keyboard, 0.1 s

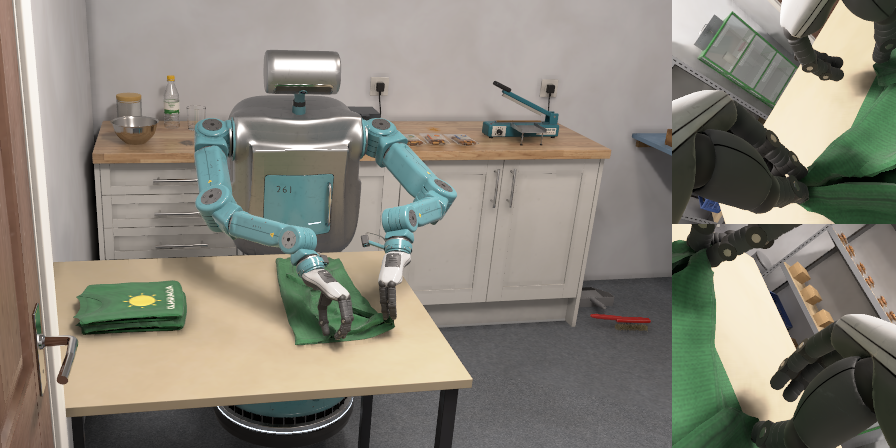R 35 823 1527, 3 95 -31, 70 -24 -67, 31, tips 15 24 124, 21 70 125, 4 69 126. L 160 802 1584, 7 98 -16, 19 14 97, 0, tips 14 -38 125, 22 -50 126, 4 -47 126. Base. Camera 856, 2 35 94, 100 -5 0

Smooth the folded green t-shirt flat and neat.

R> r8 e1
